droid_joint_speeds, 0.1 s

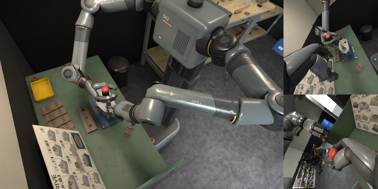R joints 70 51 -105 79 4 68 156, 455 -8 1148, -86 51 0, 48 81 -34, 13, tips 17 32 124, 25 62 125, 6 61 125, -14 62 121. L joints 68 83 -70 125 110 -46 -29, 493 141 1164, 0 -1 -100, -22 97 -1, 58, tips 16 -9 124, 27 -84 125, 6 -84 125, -13 -40 67. Torso joints 843. Base. Camera 698 393 1807, -42 -39 -82, -77 62 10

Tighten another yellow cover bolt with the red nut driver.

[-0.03, 0.11, 0.03, 0.18, 0.05, -0.26, 0.11, 0.94, 0.000, 0.012, 0.000, -0.001, -0.015, 0.001, 0.000, -0.016, 0.001, 0.001, -0.016, 0.000, -0.01, -0.01, 0.00, -0.03, 0.02, -0.01, -0.03, 0.39, 0.000, 0.000, 0.000, 0.000, 0.000, 0.000, 0.000, 0.000, 0.000, 0.000, 0.000, 0.000, 0.000, 0.000, 0.000, 0.00]
